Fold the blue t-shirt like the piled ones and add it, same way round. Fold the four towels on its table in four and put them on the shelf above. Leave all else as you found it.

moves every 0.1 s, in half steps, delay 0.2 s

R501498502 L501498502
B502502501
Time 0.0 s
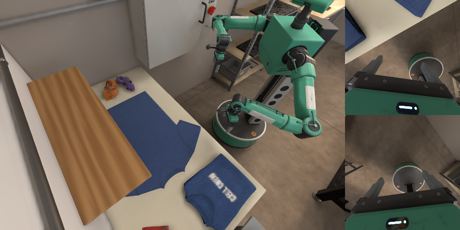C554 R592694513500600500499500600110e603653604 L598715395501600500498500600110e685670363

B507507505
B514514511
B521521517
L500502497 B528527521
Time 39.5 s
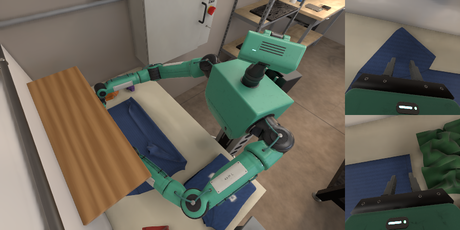C554 R376736416466590472437500577036e478683472 L435738308462587469437500578040e532670275

R471498474 L458498459
R484496485500500503500 L475496476
R496496495 L493496490
hold
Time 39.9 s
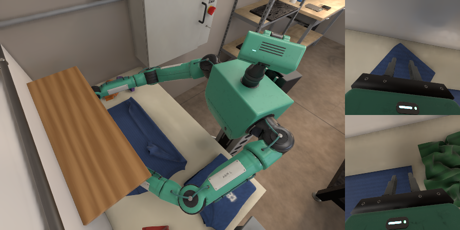C554 R369736410465589471437500578033e475682463 L426739300461587469437500578036e530670278

hold
hold
hold
R502496499 L503500500
R502496499
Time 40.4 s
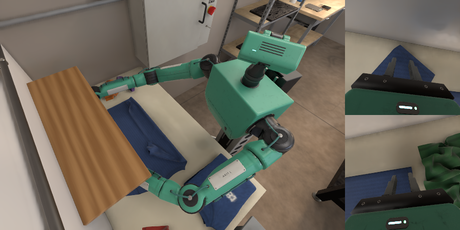C554 R369736410464589472437500578033e475682463 L426738300461586469437500578036e530670278

R502496499
L502498499
hold
hold
R495504496 L495502494
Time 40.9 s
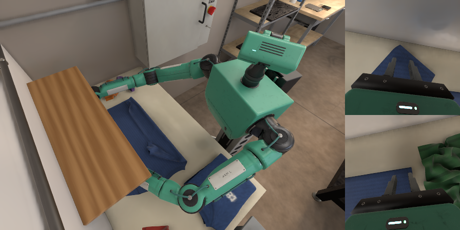C554 R369736410464589472437500578033e475682463 L426739300461586469437500578036e530670278

R486510495 L489506485
R484512492 L484510482
R485512493 L484510482
R486510495 L487508482
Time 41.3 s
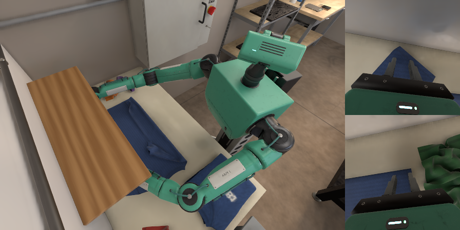C554 R367738410464589471437500578033e474681458 L424740298461587469437500578036e529671280

R488510494 L488504484
R494504495 L493502490
hold
hold
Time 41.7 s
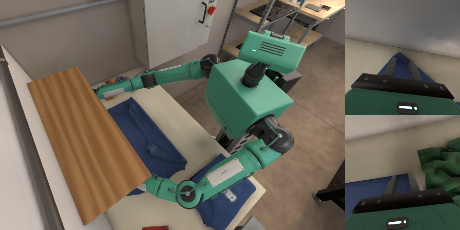C554 R363741408464589471437500578033e472679451 L420742294461587469437500578036e528671283

hold
hold
hold
hold
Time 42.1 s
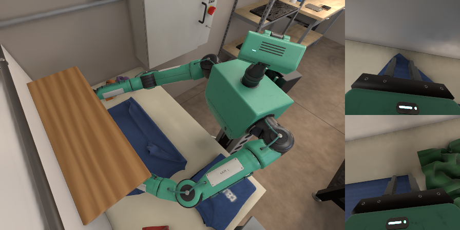C554 R363741408464589471437500578033e472679451 L420742294461586469437500578036e528671283

R507496500
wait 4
R503496498 L503500498
R502500499 L502502499
R502500499 L500502497
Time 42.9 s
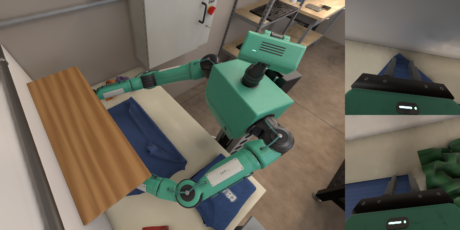C554 R363741408464589472437500578033e472679452 L420742294461586469437500578036e528671283

R503502498 L500502497
R502502496 L500502497
R502502496 L502502499
R503500498 L502502499
